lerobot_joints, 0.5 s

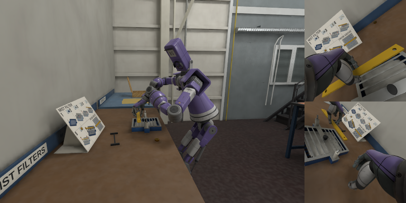R joints 99 78 -83 138 62 -56 36, 402 -194 137, -1 0 -100, 86 50 -1, 46, tips 15 16 125, 24 77 126, 6 77 126, -10 40 66. L joints 66 38 -45 125 29 -99 57, 485 132 118, 1 0 -100, -100 -5 -1, 21, tips 15 -28 124, 24 -64 125, 7 -64 125, -10 -43 56. Torso joints 446. Base. Camera 483 1318 465, -9 -98 -19, -100 9 0
{"right_j1.pos": 99.2, "right_j2.pos": 78.3, "right_j3.pos": -83.0, "right_j4.pos": 137.7, "right_j5.pos": 61.7, "right_j6.pos": -55.8, "right_j7.pos": 36.0, "right_grip.pos": 48, "right_thumb_x.pos": 15.0, "right_thumb_y.pos": 15.7, "right_thumb_z.pos": 124.5, "right_index_x.pos": 23.7, "right_index_y.pos": 77.2, "right_index_z.pos": 125.5, "right_middle_x.pos": 5.9, "right_middle_y.pos": 77.0, "right_middle_z.pos": 125.6, "right_ring_x.pos": -9.9, "right_ring_y.pos": 40.3, "right_ring_z.pos": 65.5, "left_j1.pos": 66.0, "left_j2.pos": 38.3, "left_j3.pos": -45.1, "left_j4.pos": 125.4, "left_j5.pos": 28.5, "left_j6.pos": -99.4, "left_j7.pos": 57.2, "left_grip.pos": 22, "left_thumb_x.pos": 14.9, "left_thumb_y.pos": -28.4, "left_thumb_z.pos": 124.3, "left_index_x.pos": 24.1, "left_index_y.pos": -63.9, "left_index_z.pos": 125.4, "left_middle_x.pos": 6.7, "left_middle_y.pos": -64.4, "left_middle_z.pos": 125.0, "left_ring_x.pos": -10.3, "left_ring_y.pos": -43.0, "left_ring_z.pos": 55.7, "t1.pos": 446.4, "forward.pos": 0.0, "left.pos": 0.0, "turn_left.pos": 0.0}

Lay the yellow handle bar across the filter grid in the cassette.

{"right_j1.pos": 99.1, "right_j2.pos": 78.2, "right_j3.pos": -83.0, "right_j4.pos": 137.7, "right_j5.pos": 61.6, "right_j6.pos": -55.8, "right_j7.pos": 36.1, "right_grip.pos": 48, "right_thumb_x.pos": 15.2, "right_thumb_y.pos": 16.3, "right_thumb_z.pos": 124.5, "right_index_x.pos": 23.7, "right_index_y.pos": 77.6, "right_index_z.pos": 125.4, "right_middle_x.pos": 5.9, "right_middle_y.pos": 77.2, "right_middle_z.pos": 125.7, "right_ring_x.pos": -9.9, "right_ring_y.pos": 40.3, "right_ring_z.pos": 65.6, "left_j1.pos": 67.5, "left_j2.pos": 29.5, "left_j3.pos": -52.4, "left_j4.pos": 134.8, "left_j5.pos": 24.6, "left_j6.pos": -112.6, "left_j7.pos": 65.1, "left_grip.pos": 6, "left_thumb_x.pos": 17.9, "left_thumb_y.pos": -51.6, "left_thumb_z.pos": 116.3, "left_index_x.pos": 22.7, "left_index_y.pos": -53.0, "left_index_z.pos": 121.4, "left_middle_x.pos": 5.5, "left_middle_y.pos": -54.3, "left_middle_z.pos": 121.0, "left_ring_x.pos": -10.3, "left_ring_y.pos": -43.0, "left_ring_z.pos": 55.7, "t1.pos": 446.7, "forward.pos": 0.0, "left.pos": 0.0, "turn_left.pos": 0.0}
